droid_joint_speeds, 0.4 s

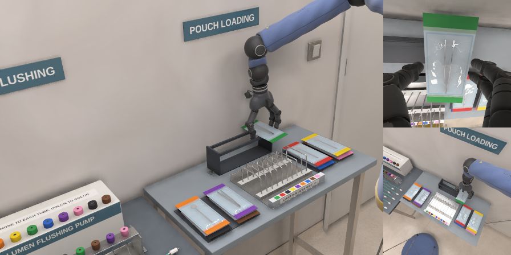R joints 98 47 -120 100 -72 -2 -111, 732 -390 109, -4 -11 -99, -30 -95 12, 96, tips 0 -60 177, 15 58 179, -15 59 178. Torso joints 859. Base. Camera 21 936 859, 57 -69 -44, -79 -61 -6

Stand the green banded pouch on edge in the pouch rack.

[-0.01, 0.11, 0.04, 0.04, 0.11, 0.02, -0.07, 0.39, 0.000, 0.009, 0.000, 0.000, -0.008, 0.000, 0.000, -0.009, 0.000, 0.000, 0.000, 0.000, -0.002]
